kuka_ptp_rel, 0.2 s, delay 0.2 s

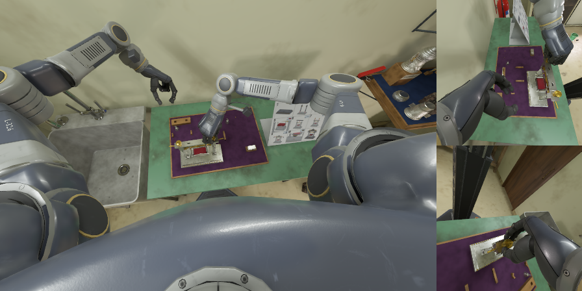R joints 29 70 -100 86 108 -72 -84, 366 -29 251, 0 0 -100, -69 72 -1, 17, tips 15 30 124, 23 61 125, 6 62 125, -9 40 60, -21 39 54. L joints 27 87 -102 49 126 -81 -40, 530 146 332, -51 10 -86, -34 89 30, 32, tips 15 -23 124, 23 -70 126, 7 -70 125, -10 -40 66, -22 -39 60. Torso joints 807. Base. Head -9 67. Camera 93 -9 824, 38 -6 -92, -15 -99 0

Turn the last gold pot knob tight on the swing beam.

R: PTP_REL {A1 5.16, A2 1.08, A3 -4.63, A4 7.70, A5 -10.89, A6 11.83, A7 22.92}
R: GRIP(2.0)
R: SET_thumb({thumb_x -0.2, thumb_y -0.7, thumb_z -0.9})
R: SET_index({index_x 0.8, index_y -0.9, index_z -1.0})
L: PTP_REL {A1 -0.04, A2 -0.02, A3 0.00, A4 -0.09, A5 0.01, A6 -0.03, A7 -0.04}
